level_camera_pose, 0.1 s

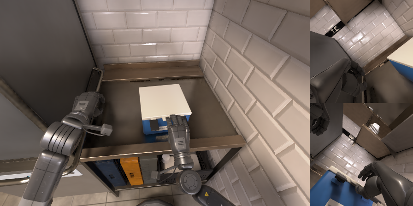R 60 466 336, -13 39 91, -6 -92 39, 22, tips 15 28 125, 21 65 126, 4 65 126, -13 66 121, -28 68 110. L -219 399 375, 0 80 61, 1 61 -80, 18, tips 15 -30 124, 21 -63 125, 4 -63 125, -13 -63 122, -27 -66 109. Base. Head -6 46. Camera 1477, 0 72 70, 100 0 0
R515616334487539591494408539022t500500500i500500500m500500500r500500500l500500500 L445600344500580561501561420018t500500500i500500500m500500500r500500500l500500500 B500500500 E500500

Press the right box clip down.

R515615334487542590495409541010t500506500i500493500m500495500r500496501l501494500 L451599348500582557498557418009t500496500i500505500m500505500r500505500l500505500
